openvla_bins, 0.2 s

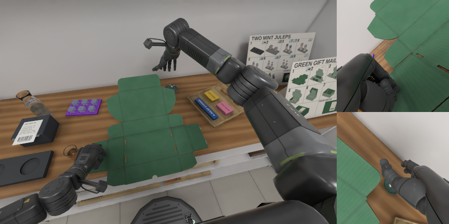R -3 -172 673, 7 81 58, -30 -54 79, 37, tips 71 86 85, 23 137 103, 4 139 116, -17 120 116, -37 87 105. L -277 182 590, 0 29 96, -2 96 -29, 0, tips 21 -44 80, 17 -48 125, 6 -44 75, -10 -40 66, -22 -39 60. Base. Head -12 48. Camera 1385, 1 -64 -77

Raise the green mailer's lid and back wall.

128 128 128 128 128 128 76 131 127 127 129 130 128 128 124 131 128 125 131 128 129 128 128 128 128 128 128 128 0 128 128 128 128 128 128 128 128 128 128 128 128 128 128 128 128 128 128 128 128
